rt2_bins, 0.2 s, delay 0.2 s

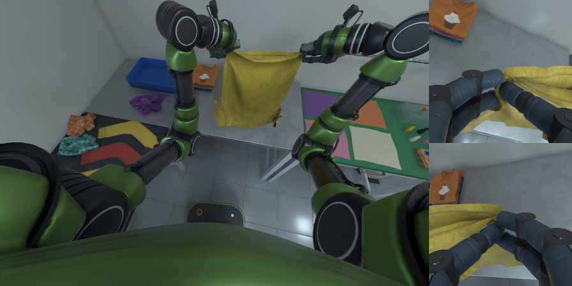R 616 -259 482, 70 14 -70, -2 -97 -22, 0, tips 0 -6 146, 12 5 148, -12 3 148. L 616 13 482, 70 -14 -70, 5 -97 24, 0, tips 0 7 143, 12 -6 145, -12 -7 145. Base. Head 5 62. Camera 99 4 784, 46 4 -88, 9 -100 0

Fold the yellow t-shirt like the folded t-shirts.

0 128 128 125 128 128 127 255 128 128 128 128 128 128 128 128 128 129 129 126 128 128 127 255 128 128 128 128 128 128 128 128 128 128 128 128 128 128
